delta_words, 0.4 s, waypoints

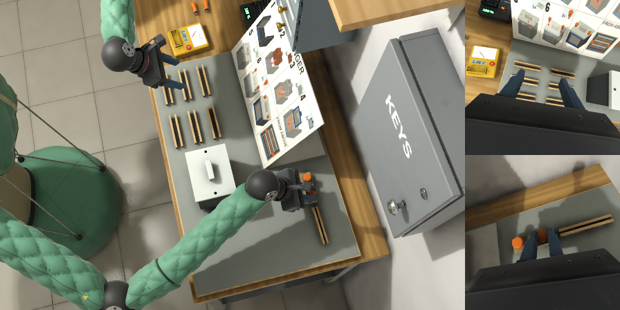R 180 1444 397, 69 72 10, 14 0 -99, 21. L -201 1308 716, 61 78 15, 23 0 -97, 69. Camera 1499, -3 94 34, 100 3 0

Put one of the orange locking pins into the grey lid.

R right 1 up 9 tipaway 0 close 20 L right 0
